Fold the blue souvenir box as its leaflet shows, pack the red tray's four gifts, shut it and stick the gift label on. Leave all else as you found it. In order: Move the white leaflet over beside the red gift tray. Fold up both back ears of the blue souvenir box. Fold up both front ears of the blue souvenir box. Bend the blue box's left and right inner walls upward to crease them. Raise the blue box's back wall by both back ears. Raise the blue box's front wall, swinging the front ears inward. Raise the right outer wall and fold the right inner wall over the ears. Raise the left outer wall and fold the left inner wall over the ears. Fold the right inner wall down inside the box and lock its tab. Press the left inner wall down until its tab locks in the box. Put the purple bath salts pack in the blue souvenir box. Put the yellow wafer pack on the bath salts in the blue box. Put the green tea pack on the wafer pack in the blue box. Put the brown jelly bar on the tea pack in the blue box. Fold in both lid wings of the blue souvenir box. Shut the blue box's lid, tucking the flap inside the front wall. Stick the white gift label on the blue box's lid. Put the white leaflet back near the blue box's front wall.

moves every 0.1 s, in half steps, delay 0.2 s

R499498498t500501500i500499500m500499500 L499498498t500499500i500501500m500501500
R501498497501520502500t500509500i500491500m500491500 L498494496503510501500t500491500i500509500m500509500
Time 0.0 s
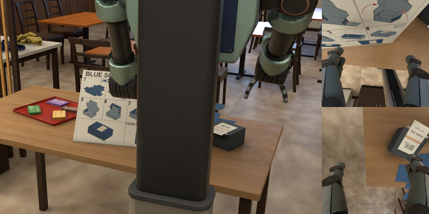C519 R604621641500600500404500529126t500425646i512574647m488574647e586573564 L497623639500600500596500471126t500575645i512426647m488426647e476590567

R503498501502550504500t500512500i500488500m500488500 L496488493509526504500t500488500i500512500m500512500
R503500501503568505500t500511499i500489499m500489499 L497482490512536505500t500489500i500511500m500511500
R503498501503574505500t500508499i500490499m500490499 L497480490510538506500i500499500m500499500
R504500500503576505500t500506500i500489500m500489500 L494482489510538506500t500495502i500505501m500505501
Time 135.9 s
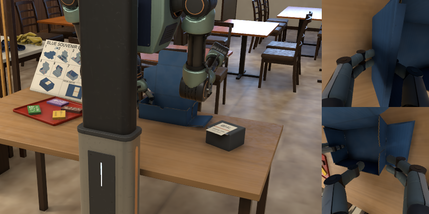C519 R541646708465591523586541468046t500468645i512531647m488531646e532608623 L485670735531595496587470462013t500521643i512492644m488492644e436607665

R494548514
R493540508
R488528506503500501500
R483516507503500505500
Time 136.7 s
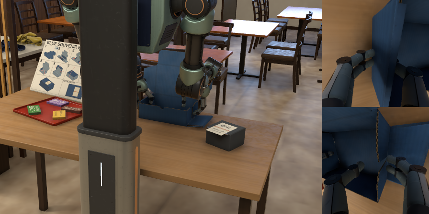C519 R536661714464590523585542469046t500468645i512531647m488531646e529607626 L485670735531595496587470462013t500522643i512492644m488492644e436607665

R480498508503498510500
R485500506503500510500
R493500504
hold
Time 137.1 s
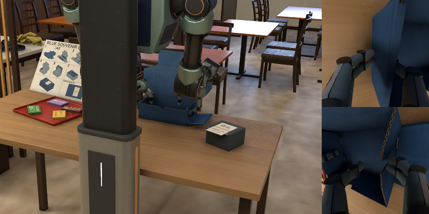C519 R531661716458588524583548470046t500468645i512531647m488531646e528606627 L485670735531595496587470462013t500522643i512492644m488492644e436607665

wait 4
R503500501
hold
hold
hold
R500488500501498502500
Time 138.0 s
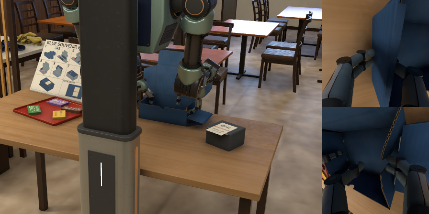C519 R531661716457587525582549470046t500468645i512531647m488530646e529606627 L485670735531595496587470462013t500522643i512492644m488492644e436607665

R500474500
R500468500502500504500
R498466501500500504500
R498460496
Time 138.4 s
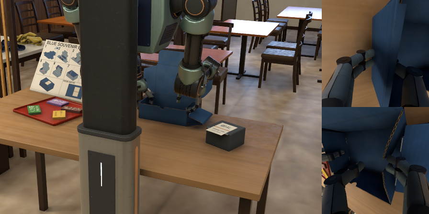C519 R531656716456586525582550471046t500468645i512531647m488530646e529606627 L485670735531595496587470462013t500522643i512492644m488492644e436607665

R499450494
R502448490
R502450487
R507450483
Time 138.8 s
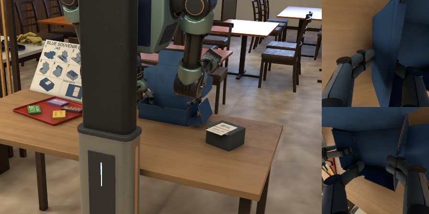C519 R531646715455586525581551471046t500468645i512531647m488531646e528606627 L485670735531595496587470462013t500522643i512492644m488492644e436607665

R510456481499500498500
R509474486
hold
hold
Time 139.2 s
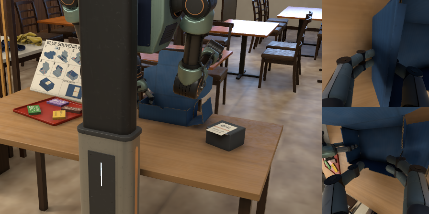C519 R532637711456586525582550471046t500468645i512531647m488531646e528607626 L485670735531595496587470462013t500521643i512492644m488492644e436607665

hold
R517498498498500501500t500496500i500504500m500505500
R532498497497500499500t500487500i500513500m500513500
R538498496497500499500t500479500i500521500m500521500
R539498493497500499500t500477500i500523500m500523500
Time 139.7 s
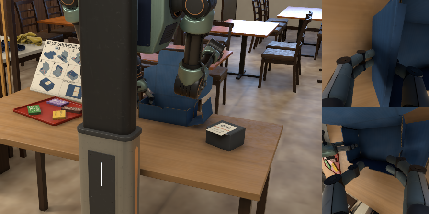C519 R534637711456587524581550470050t500466645i512533647m488533647e532607626 L485670735531595496587470462012t500522643i512492644m488492644e436607665

R537496494497502499500
R536496495496502500500
R537498494
R537500494497500499500
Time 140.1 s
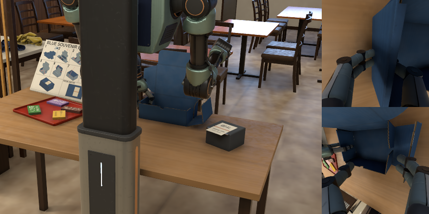C519 R543637710457587522582548468097t500442645i512556647m488556647e540606626 L485670735531595496587470462012t500521643i512492644m488492644e436607665

R532510492
R525520491501500502500
R524528490
R524528490501500502500
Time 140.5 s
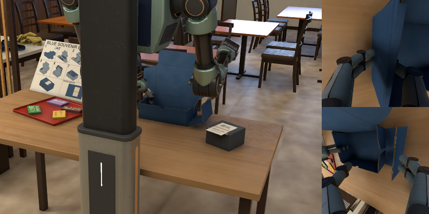C519 R550638708457588521582548468100t500441645i512558647m488558647e547606624 L485670735531595496587470462012t500521643i512492644m488492644e436607665

R522530491502500504500
R520532492502500504500
R511540494502500504500
R500548500502500504500
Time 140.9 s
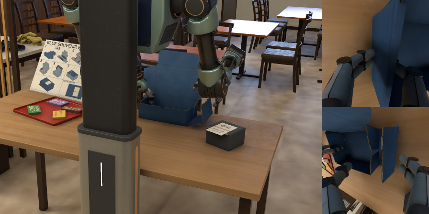C519 R555644706455586522580550468100t500441645i512558647m488558647e552606621 L485670735531595496587470462012t500521643i512492644m488492644e436607665

R496552500502500504500 L503512496
R494550501502500504500
R496544500
R496536502501500502500
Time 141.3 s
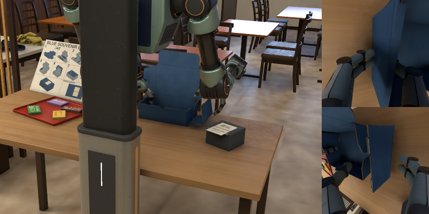C519 R555655706452585523579553469100t500441645i512558647m488558647e551606620 L485670735531595496587470462012t500521643i512492644m488492644e436607665

R496532502502500504500
R496528502
R492520502
R485508506
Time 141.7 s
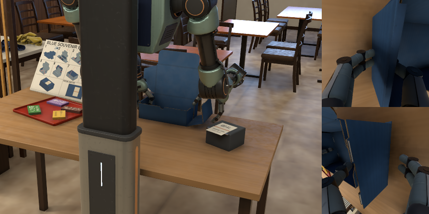C519 R554663706450583524578555470100t500441645i512558647m488558647e550606621 L485670735531595496587470462012t500521643i512492644m488492644e436607665

R483502507
R481502508
R481498508
R483494507499500498500
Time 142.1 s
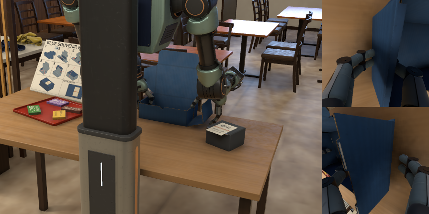C519 R551665707450584524578555470100t500441645i512558647m488558647e548606622 L485670735531595496587470462012t500521643i512492644m488492644e436607665

R485488506
R487484505499500498500
R489480506
R489478506
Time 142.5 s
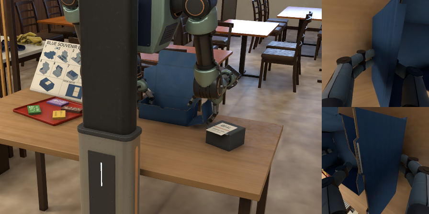C519 R548663709451584523578554469100t500441645i512558647m488558647e545607623 L485670735531595496587470462012t500521643i512492644m488492644e436607665

R493484504
hold
hold
hold
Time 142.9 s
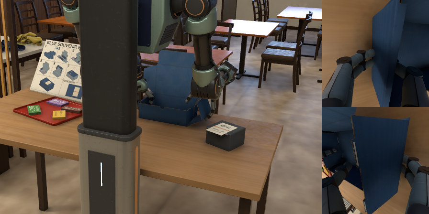C519 R546660710452584523579553469100t500441645i512558647m488558647e544607623 L485670735531595496587470462012t500521643i512492644m488492644e436607665

R495492503
R487482505
R483478507501500502500
R483480507502500504500
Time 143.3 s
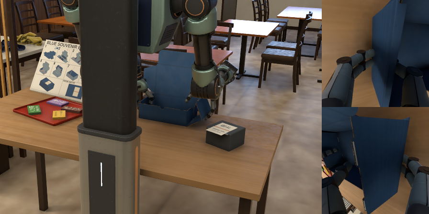C519 R545658710452584523579553469101t500441645i512558647m488558647e543607624 L485670735531595496587470462012t500521643i512492644m488492644e436607665

R481482508503500505500
R480484508501500506500i500499500
R480488508501500506500
R478490509504500507500i500498500m500499500
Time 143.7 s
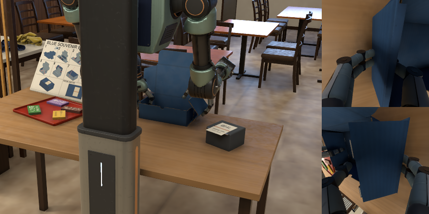C519 R541654712449583524577556470101t500441645i512559647m488559647e541607624 L485670735531595496587470462012t500521643i512492644m488492644e436607665

R475492509504500507500
R475494509
R485498506i500498500m500498500
R495500503501500502500
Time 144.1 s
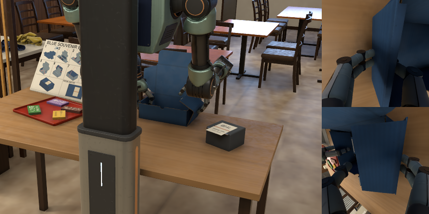C519 R536652714446580526575560471101t500441645i512559646m488559646e538607625 L485670735531595496587470462012t500521643i512492644m488492644e436607665

Ri500498500
hold
Rt500504500
R500502500501498502500t500512500
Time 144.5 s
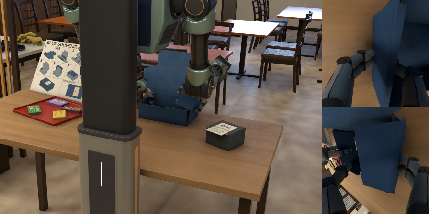C519 R535652714445580526574560471100t500441645i512558646m488558646e538607625 L485670735531595496587470462012t500521643i512492644m488492644e436607665

R503502501i500499500
R504502500t500509500
R506502499504500503500t500505500
R505502497
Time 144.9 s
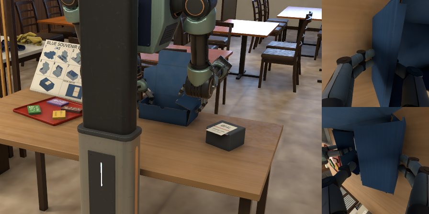C519 R536653714445579526574561472089t500452645i512558646m488558646e539607626 L485670735531595496587470462012t500521643i512492644m488492644e436607665

R504504498t500503500
R504504498502500504500t500503500
R504502498504500503500t500504500
R504502498t500497500i500494501m500494501
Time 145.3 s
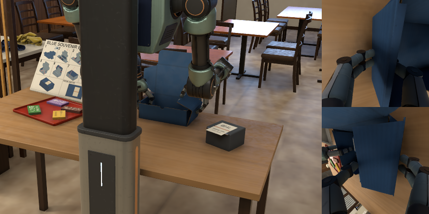C519 R537653714443578527573563473086t500455645i512558646m488558646e540607624 L485670735531595496587470462012t500521643i512492644m488492644e436607665

R504502498501500502500t500497500i500493501
R504504498502500504500m500494501
R504504498504500503500t500500501
R504502498t500501500i500496500m500496500
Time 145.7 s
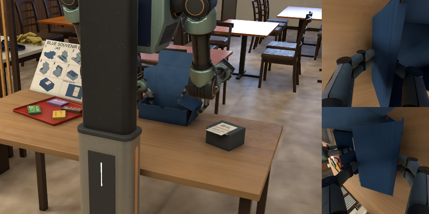C519 R538654713442576529572564474083t500453645i512553647m488553647e541607623 L485670735531595496587470462012t500521643i512492644m488492644e436607665

R504502498503500501500
R504502498t500502500i500496500m500497500
R504502498502498504500t500502500m500497500
R504502498t500503500i500496500m500497500
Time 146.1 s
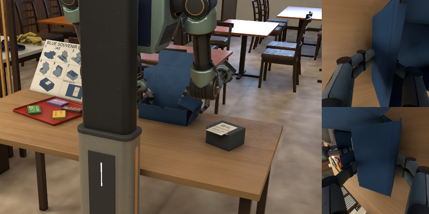C519 R539654713442576530572565475080t500454646i512551647m488551647e542607622 L485670735531595496587470462012t500521643i512492644m488492644e436607665

R504504500503500501500m500497500
R504504498503500501500t500502500i500496500m500497500
R504502498t500502500m500497500
R502502499501500502500t500503500i500496500m500497500
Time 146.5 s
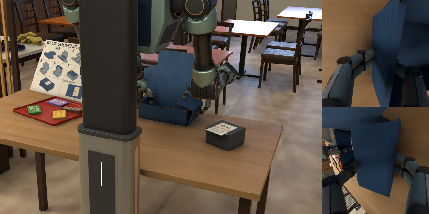C519 R539655712441574531571566477075t500456646i512549646m488548647e544607622 L485670735531595496587470462012t500521643i512492644m488492644e436607665

R498500501t500505500i500494500m500495500
Rm500495500
Rt500505499i500494500m500494500
Rt500505499i500494500m500494500
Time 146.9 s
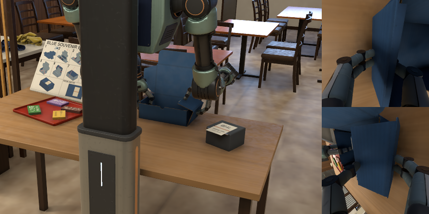C519 R540655712440574531571567477067t500461646i512545646m488545647e544607621 L485670735531595496587470462012t500521643i512492644m488492644e436607665

Ri500493500m500494500
Rt500504500i500493500m500494500
Rt500504500i500494500m500494500
Rt500504500i500494500
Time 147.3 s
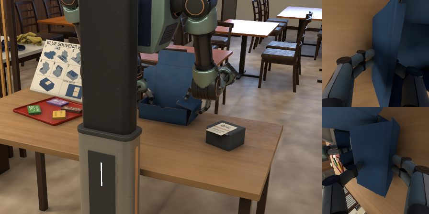C519 R540655712440574531571567477058t500465645i512541646m488540647e544607621 L485670735531595496587470462012t500521643i512492644m488492644e436607665

Rt500504500i500494500m500495500
Ri500494499m500494499
Rt500504499i500494499
Rt500504499i500494499m500495499
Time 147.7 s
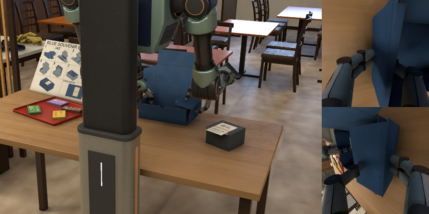C519 R539655712440574531571567477050t500469645i512537647m488537647e544607621 L485670735531595496587470462012t500521643i512492644m488492644e436607665

Rm500495500
Rt500503500i500495500
Ri500495500m500496500
Rt500503500i500495500m500496499
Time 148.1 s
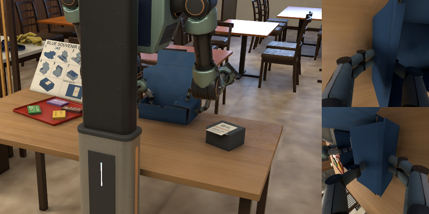C519 R539655712440574531571567477043t500473644i512533646m488533647e544607621 L485670735531595496587470462012t500521643i512492644m488492644e436607665

Rt500503500i500495500m500495500
hold
Rt500503500i500495500m500496500
Rt500503500i500495499m500495499
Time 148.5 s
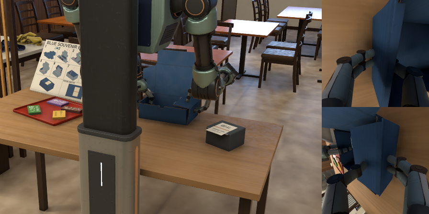C519 R539655712440574531571567477039t500475644i512531646m488531647e544607621 L485670735531595496587470462012t500521643i512492644m488492644e436607665

Ri500495499
Rt500503499i500494499m500495499
Rt500501500i500496500m500497500
R500500500498510501500i500499500m500499500
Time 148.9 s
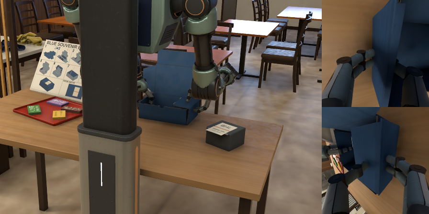C519 R540655712440574531571567477034t500477644i512529646m488529646e544607621 L485670735531595496587470462012t500521643i512492644m488492644e436607665

R504500500493528504500t500499500i500501500m500501500
R505498497490542507500t500498500i500503500m500502500
R505498497490546507500t500496500i500504500m500503500
R505498497489544506500t500495500i500505500m500503500
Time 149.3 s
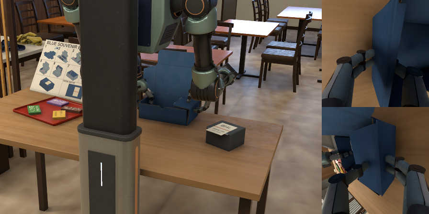C519 R540655713444574539563568462037t500476644i512529646m488531647e543608617 L485670735531595496587470462012t500521643i512492644m488492644e436607665

R506498499489544506500i500501500
R506500499490546507500t500498500
R506500499489546508500
R506498499488546506500
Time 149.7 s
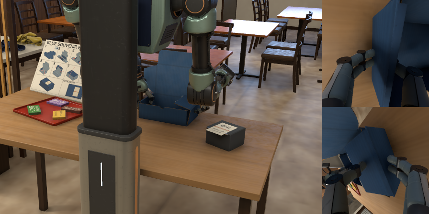C519 R542655712456575550542566438045t500472644i512532646m488535647e538610610 L485670735531595496587470462012t500521643i512492644m488492644e436607665

R504498498489544506500
R504498498490546507500m500498499
R506498499490546507500
R505500502484536508500
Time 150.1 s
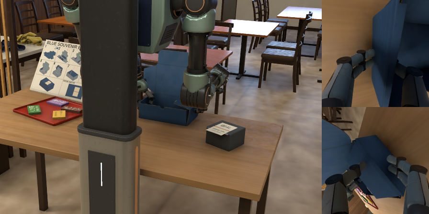C519 R544655712470577556515562423045t500472645i512532646m488536647e532610606 L485670735531595496587470462012t500521643i512492644m488492644e436607665

R505504504478522509500
R503506505480510508500m500498500
R502504504488504504500m500497500
hold
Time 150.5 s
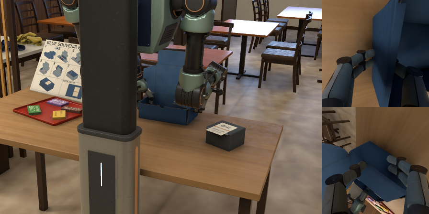C519 R545656713476583551496551414045t500472644i512532646m488535646e530610610 L485670735531595496587470462012t500521643i512492644m488492644e436607665

hold
R498496501502500499500m500497500
R496494502504500498500
R496494502504500498500
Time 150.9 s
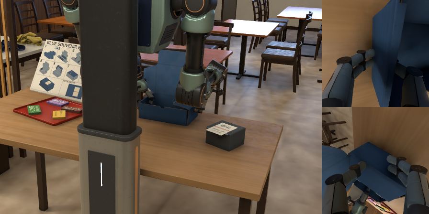C519 R545656713476583550496550414045t500472644i512532646m488535646e529610610 L485670735531595496587470462012t500521643i512492644m488492644e436607665

R497496504504500498500
R497498504500498500500m500496500
R497500504496498502500
R499502503494498501500
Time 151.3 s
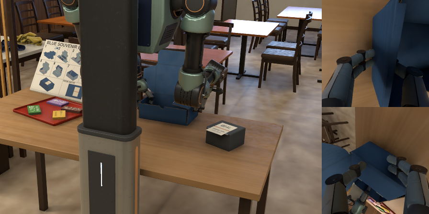C519 R545655713477583551497552415044t500472644i512532646m488535646e528610610 L485670735531595496587470462012t500521643i512492644m488492644e436607665

R499506503492496502500
R499508503492494502500
R499510503494494501500
R499512503497494499500
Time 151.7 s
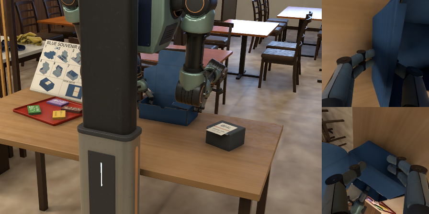C519 R545656714474585546499547412044t500472644i512532646m488534647e530609613 L485670735531595496587470462012t500521643i512492644m488492644e436607665

R497516499500492496500
R497520499500494496500m500500499
R496524500499494498500m500499500
R495528498496494497500t500501501m500500501
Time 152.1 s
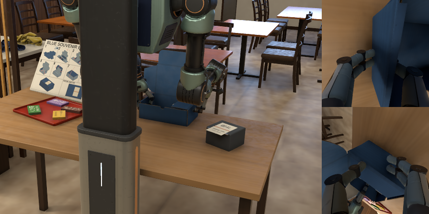C519 R545657714474585546504549413043t500471644i512532646m488531646e530609614 L485670735531595496587470462012t500521643i512492644m488492644e436607665

R495532498495494498500t500501502m500500501
R493532499495496498500
Rm500500499
hold
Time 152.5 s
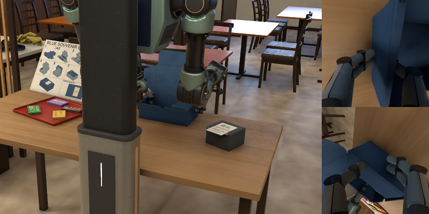C519 R545657714474584548508552415044t500470644i512532646m488532647e530609613 L485670735531595497587470462012t500521643i512492644m488492644e436607666

Rt500503502
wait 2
R490524498490494498500t500503502
R489516497491488496500
R485512497492484493500
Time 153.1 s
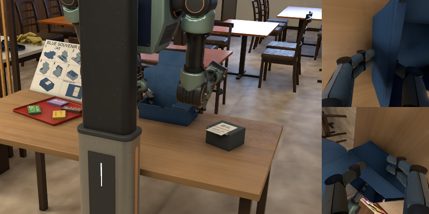C519 R545657714475583549508552415044t500471645i512532646m488531646e530610612 L485670735531595497588470462012t500521643i512492644m488492644e436607666

R483510498495480491500t500505501
R482512496501472488500t500505500
R488510495502468487500
R491510496503464489500t500505499
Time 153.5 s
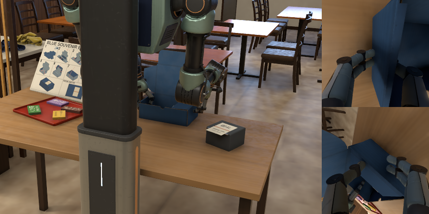C519 R543657714473585546524552418044t500471647i512532646m488531646e528609614 L485670735531595496587470462011t500521643i512492644m488492644e436607665

R494508497505460493500t500505498
R495508498506458495500
R495506498506458495500t500502498
R495506498507458496500
